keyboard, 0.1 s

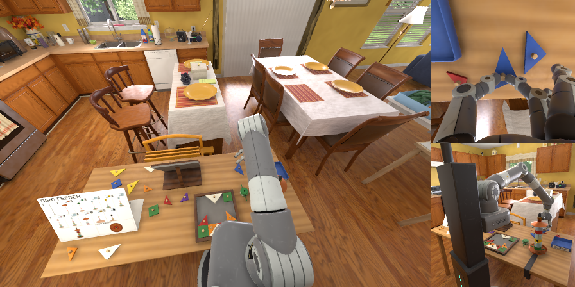R 265 913 650, -6 100 0, -99 -6 -9, 8, tips 0 -17 176, 30 104 172, 0 14 178, -30 104 172. Base. Camera 993, 0 75 66, 100 0 0

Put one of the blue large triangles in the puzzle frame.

> a15 s8 e9 x8
